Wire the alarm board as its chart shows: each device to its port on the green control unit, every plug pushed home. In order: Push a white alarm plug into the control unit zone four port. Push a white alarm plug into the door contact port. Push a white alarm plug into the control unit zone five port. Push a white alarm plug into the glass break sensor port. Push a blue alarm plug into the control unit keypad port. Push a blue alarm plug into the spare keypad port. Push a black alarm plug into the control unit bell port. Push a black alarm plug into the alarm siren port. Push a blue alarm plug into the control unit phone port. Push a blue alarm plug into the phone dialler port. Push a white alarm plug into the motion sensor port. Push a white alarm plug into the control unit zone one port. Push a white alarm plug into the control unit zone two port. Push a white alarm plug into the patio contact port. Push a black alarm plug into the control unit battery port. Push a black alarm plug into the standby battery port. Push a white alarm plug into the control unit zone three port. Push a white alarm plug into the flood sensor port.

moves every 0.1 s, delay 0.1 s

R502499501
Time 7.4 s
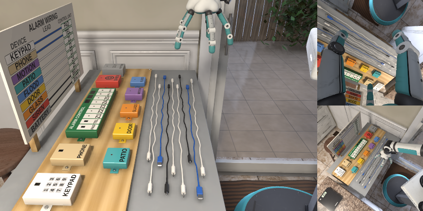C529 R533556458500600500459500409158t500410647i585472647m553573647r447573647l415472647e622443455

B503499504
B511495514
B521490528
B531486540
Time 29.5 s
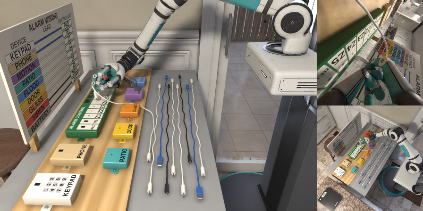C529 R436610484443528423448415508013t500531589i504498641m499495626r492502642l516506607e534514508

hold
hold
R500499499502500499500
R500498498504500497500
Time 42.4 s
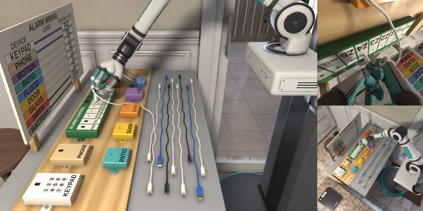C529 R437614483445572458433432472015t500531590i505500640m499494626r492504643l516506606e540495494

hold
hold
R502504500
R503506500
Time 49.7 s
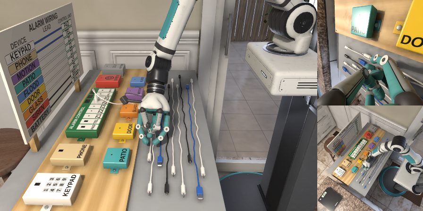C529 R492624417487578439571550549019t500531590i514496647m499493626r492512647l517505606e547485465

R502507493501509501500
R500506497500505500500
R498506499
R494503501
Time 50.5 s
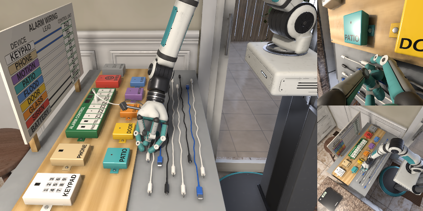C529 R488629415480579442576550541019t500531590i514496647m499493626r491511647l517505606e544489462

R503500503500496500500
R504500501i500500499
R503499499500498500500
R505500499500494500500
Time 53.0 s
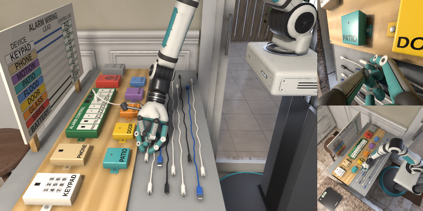C529 R489630415481579442576550542018t500531589i513494646m499493626r492510646l517505606e544489462

R505500500500485500500r499503501
R503500500500492500500i505499501r499505502
Ri504503503r499507503
Ri500508502r499508504
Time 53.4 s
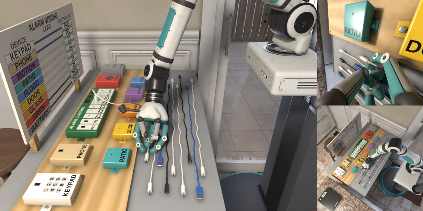C529 R490630414488579440570550552018t500531590i515492646m499493626r492510646l517505606e543490463

Ri495511499r498509504
Ri495512499r498509504
Ri496510499r497508504
R502502501500499500500i500504500
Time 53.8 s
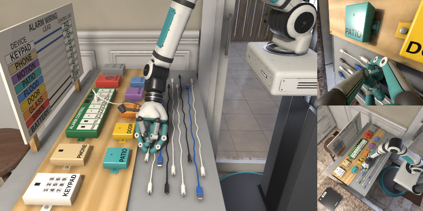C529 R490630414488579440570550552019t500531589i510501646m499493626r492512647l517505606e543490463

Ri505497501r497507503
Ri506492501
Ri505488501
Ri491496494r505495498
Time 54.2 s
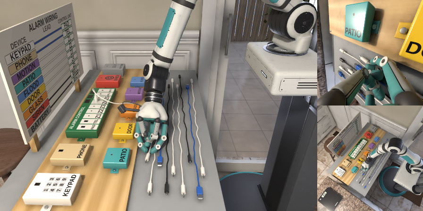C529 R490630415489579440569550552019t500532590i512497646m499493626r492511647l517505606e543490463

Ri484505490r502499501
R502501500i485508489r510487489
Ri486508488r509489490
Ri486507488m491493486r508490491
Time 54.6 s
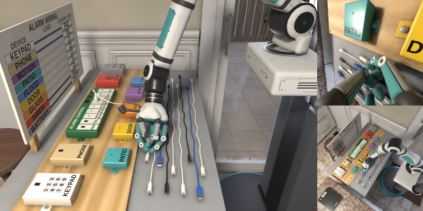C529 R490631414489579440569550552013t500531589i503496640m499493626r496504642l517505606e543491463

Ri486507488
hold
hold
hold
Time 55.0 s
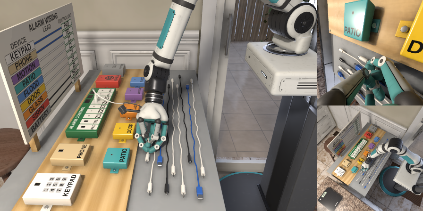C529 R490631414489579440569550552014t500532590i503496640m499493626r496504643l517505606e543491463

Rm491493486
hold
Rl503501488
hold
Ri507501505r496508504
Ri511499507r496507504
Ri510499506
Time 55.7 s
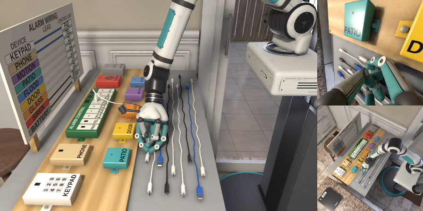C529 R490631414489579440569550552016t500531589i505497642m499493626r494507645l517505606e543491463

Rr497506503
Rr496508504
Ri505500502r495510504
Ri507500503r494512505
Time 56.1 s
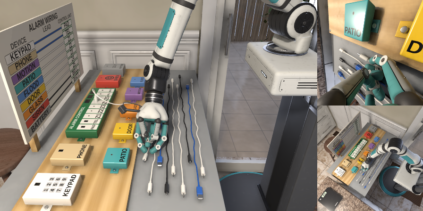C529 R490631414489579440569550552018t500532590i511495646m499493626r492509646l517505605e543490463

Ri508501503r495513505
Ri508501503r496513505
Ri508501503r498512505
Rr499511504
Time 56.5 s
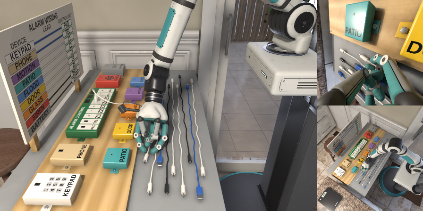C529 R490630414489579439569550552020t500531588i514495647m499493626r490512647l517505606e543490463

hold
hold
hold
R501501498500498500500
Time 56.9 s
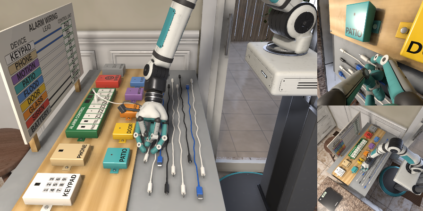C529 R490630414489579439569550552020t500532589i515496647m499493626r490513647l517505605e543490463

R501500495500496500500
R501501496500496500500
R501503498
hold
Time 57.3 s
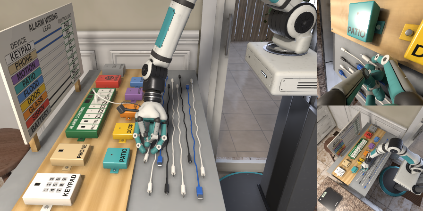C529 R490629413491579439567550555021t500531589i517497648m499493626r492515648l517505606e543491463

hold
Ri484503491r508486491
Ri483504490r508485490
hold
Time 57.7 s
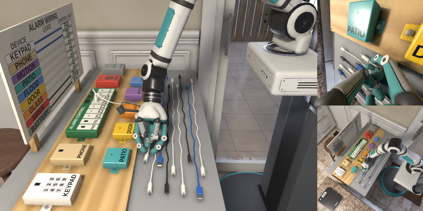C529 R490630413492579439567550555017t500532589i510498644m499493626r495509644l517505605e543491462

hold
R502498501i493503496r505494495
Rr506493494
Rr506492494
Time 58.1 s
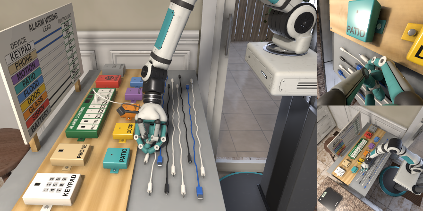C529 R490631413491579439567550555013t500531589i505497642m499493626r496503641l517505605e542491462

Ri494503495r506491493
hold
hold
hold
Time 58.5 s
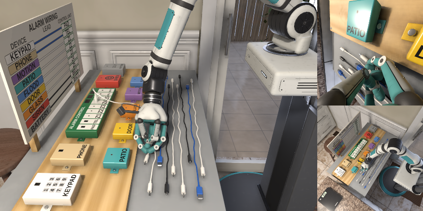C529 R490631413491579439567550555013t500532589i505495642m499493626r495501641l517505605e542491462

Ri509500505r496510506
hold
hold
hold
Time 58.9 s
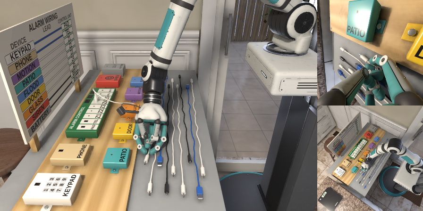C529 R490631413491579439567550555017t500532590i512496646m499493626r493509645l517505605e542491462

Ri503500501r499502501
Ri504501502r499503502
Ri505501502r499504503
Ri505501503r499505503
Ri506501503r498506503
Rr498507502
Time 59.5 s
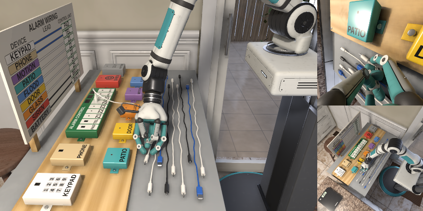C529 R490630413491579439566550555019t500532590i513496647m499493626r491512647l517505605e542491462

Rr498507502
hold
R501501500500501500500
R502498500500506500500
R502495499500510500500
R501496497500508500500i498499499r501497499
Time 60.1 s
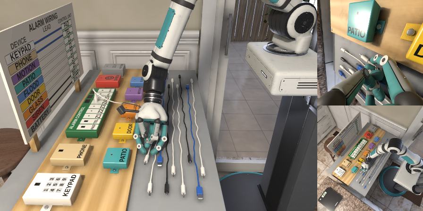C529 R490629413488579439570550551021t500531588i516496648m499493626r491515648l517505605e544489462

R501498497i496499497
R501501499i496499498
R501503500r501498499
hold
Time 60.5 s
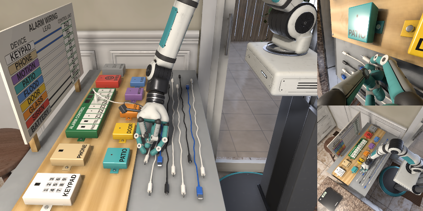C529 R490629411485579440572550548019t500532589i513495646m499493626r492512647l517505605e544489461

hold
hold
R501500501
hold
hold
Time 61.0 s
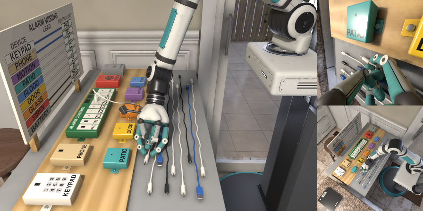C529 R490630411485579440572550548019t500532589i513495646m499493626r492511646l517505605e544490461

R501500500i501501500r500501501
R501501500r499502501
Rr499503501
Ri502501501r499504502
Ri503502502r499505502
Ri504502502r499506503
Ri492505498r506495498
Ri484506490r511487490
hold
R501499501
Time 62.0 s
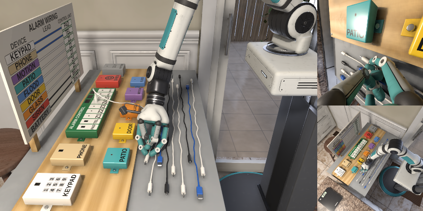C529 R490631411485579440572550548015t500532589i507497644m499493626r494506644l517505605e544490460

Ri492506493r508494493
Ri493506494r508495494
hold
hold
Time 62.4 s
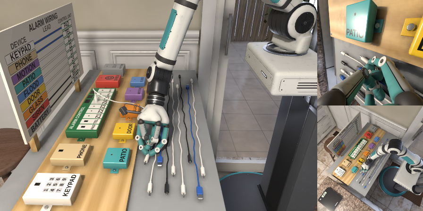C529 R490631411485579440572550548015t500532589i507497644m499493626r494506644l517505605e544490460

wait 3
Ri485506489r510487489
hold
Rr510488489
Ri487507490r511490490
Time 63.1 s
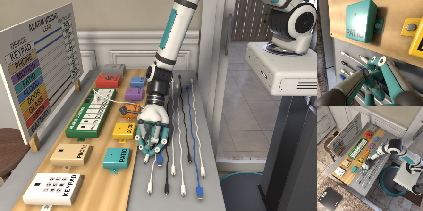C529 R490631411485579440572550548015t500532589i505496643m499493626r494504643l517505605e544490460

Ri488508490r511491490
hold
hold
hold
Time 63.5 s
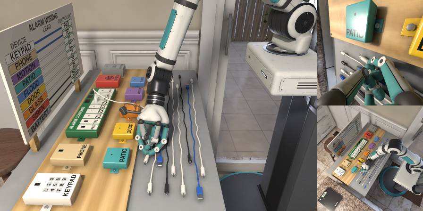C529 R490631411485579440572550548014t500531589i504496642m499493626r494503642l517505605e544490460

hold
R502486505500500502500
R502473509500498505500
R501468511501489514500
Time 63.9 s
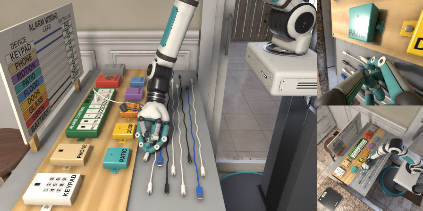C529 R490627412483578440571552548014t500532589i504496642m499493626r494503642l517505605e545488461

R499469510502480523500
R497471509503477527500
R496474508504476527500
R496476507506476527500
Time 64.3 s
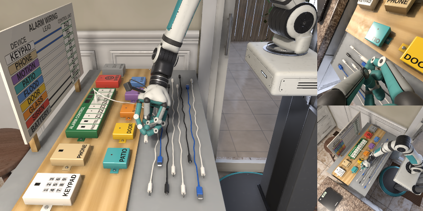C529 R489614416475573437533568566014t500532590i504496642m499493626r494503642l517505605e552479466

R496478507506477528500
R496479507507478529500
R496480507508478529500
R495480507509479529500
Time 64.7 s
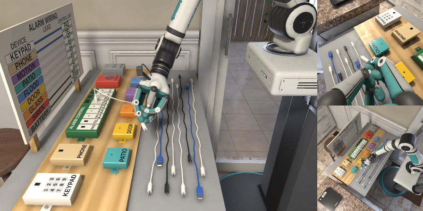C529 R486604419467568434479563575014t500532589i504496642m499493626r494503642l517505605e558474469

R494482508509480529500
R493483510510480529500
R492485511512481529500
R490487513513482529500
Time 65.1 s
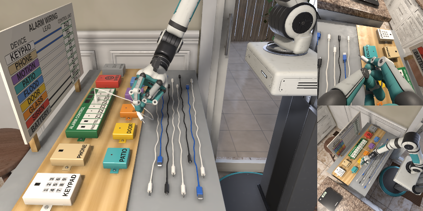C529 R483597423459561432435532569014t500532589i504496642m499493626r494503642l517505605e561472471

R489490514514483529500
R487494516515484529500
R486498517516484529500
R485504517517484529500
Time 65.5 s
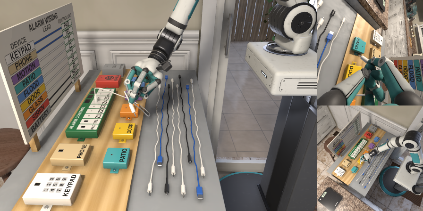C529 R477593429450556434415484551014t500531588i504496642m499493626r494503642l517505605e562471474

R485510517518485528500
R487518516519485526500
R489524514519485523500
R491527511514490515500
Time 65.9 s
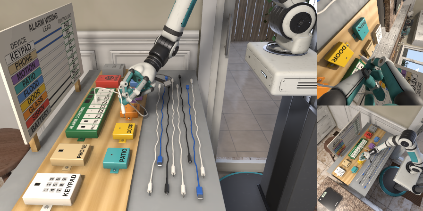C529 R470599436444552436422441520015t500532589i504496642m499493626r494503642l517505605e555476477

R494526508508496507500
R497517505
R500508503
R501502502500500500500
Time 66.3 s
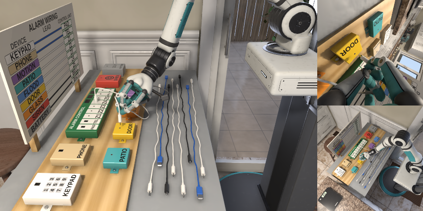C529 R467609438443553438428431508014t500531588i504496642m499493626r494503642l517505605e547484478

hold
hold
R499503501503500497500
R498506502505500495500
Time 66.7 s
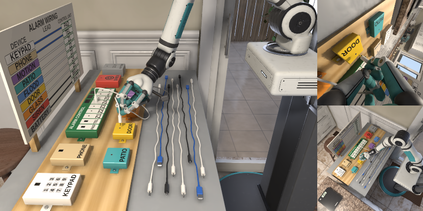C529 R467610439443554438427432508015t500532589i504496642m499493626r494503642l517505605e547484478

R498507501504500497500
R498506501
R500504501
R502503501501500499500
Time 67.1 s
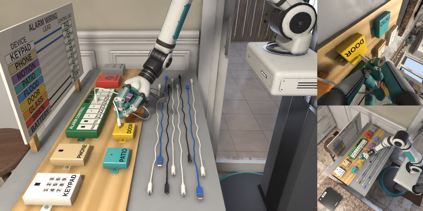C529 R466613439445559441425434504014t500531589i505496642m499493626r494504643l517505605e546485477

R503503501504500496500
R502503500508500493500
R502503500510500491500
R501501500510500491500
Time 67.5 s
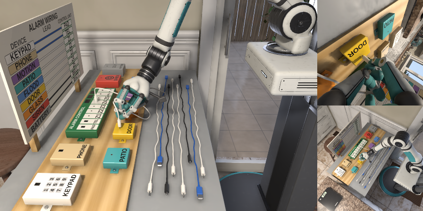C529 R466615439450567445420440499015t500532589i506498643m499493626r495505643l517505605e547484476

R501501501506500494500
hold
hold
hold
